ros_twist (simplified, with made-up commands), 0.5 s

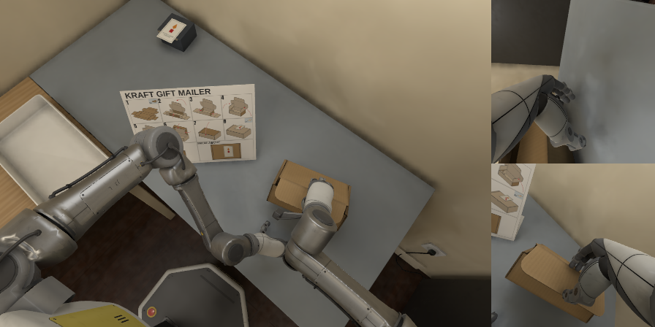R 617 -113 182, 5 1 -100, 98 20 5, 48, tips 13 19 134, 25 82 135, 6 85 135, -11 81 131. L 510 -96 31, 70 10 -71, -14 99 0, 80, tips 11 -3 133, 24 -99 135, 7 -99 135, -11 -99 131. Base. Camera 347 -93 1026, 28 22 -93, 59 -81 -2

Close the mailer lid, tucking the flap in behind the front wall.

right_twist: {linear: {x: -0.045, y: -0.010, z: -0.059}, angular: {x: 0.12, y: -0.60, z: 0.00}}
right_gripper: {position: 0.030}
right_thumb: {thumb_x: 0.000, thumb_y: 0.000, thumb_z: 0.000}
right_index: {index_x: 0.000, index_y: 0.000, index_z: 0.000}
right_middle: {middle_x: 0.000, middle_y: 0.000, middle_z: 0.000}
right_ring: {ring_x: 0.000, ring_y: 0.000, ring_z: 0.000}
left_twist: {linear: {x: -0.003, y: 0.002, z: 0.002}, angular: {x: 0.00, y: 0.00, z: 0.00}}
left_gripper: {position: 0.080}
left_thumb: {thumb_x: 0.000, thumb_y: 0.000, thumb_z: 0.000}
left_index: {index_x: 0.000, index_y: 0.000, index_z: 0.000}
left_middle: {middle_x: 0.000, middle_y: 0.000, middle_z: 0.000}
left_ring: {ring_x: 0.000, ring_y: 0.000, ring_z: 0.000}
cmd_vel: {linear: {x: 0.000, y: 0.000}, angular: {z: 0.000}}
